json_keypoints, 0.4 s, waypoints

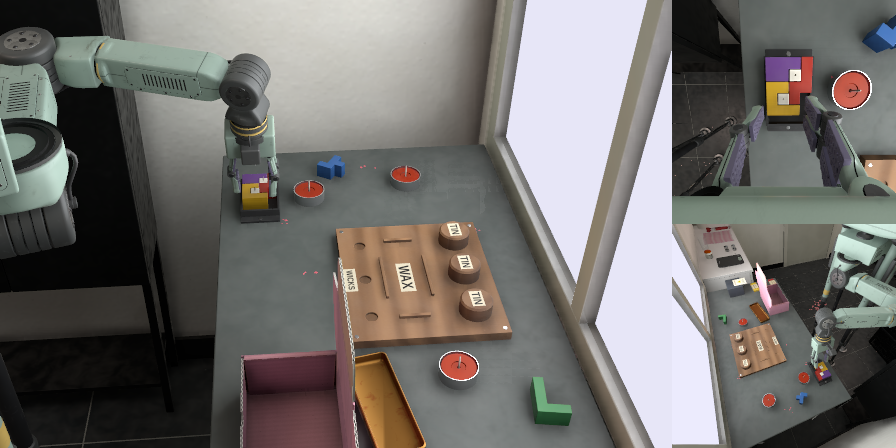R 614 211 825, 9 24 -97, 94 -35 0, 52. Base. Camera 237 -954 1672, 33 72 -61, 91 -42 0
{"arm": {"points": [603.1, 182.7, 940.9, 580.4, 223.6, 824.8, 647.6, 198.8, 825.0]}, "base": [0.0, 0.0, 0.000]}

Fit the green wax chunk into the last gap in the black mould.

{"arm": {"points": [608.2, 136.4, 970.0, 588.9, 182.0, 850.5, 671.0, 131.6, 857.0]}, "base": [-0.2, 0.2, 0.000]}
